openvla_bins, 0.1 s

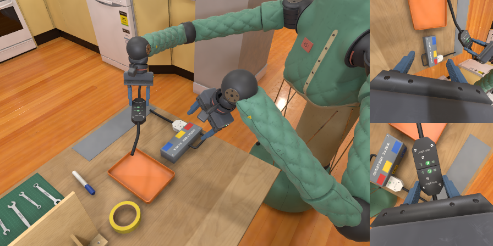R -183 -82 1010, -5 94 34, -99 0 -13, 54. L 41 3 780, -44 44 79, -46 -86 22, 80. Camera 792, -1 -72 -70

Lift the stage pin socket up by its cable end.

132 125 129 125 117 120 103 120 123 134 119 140 143 185
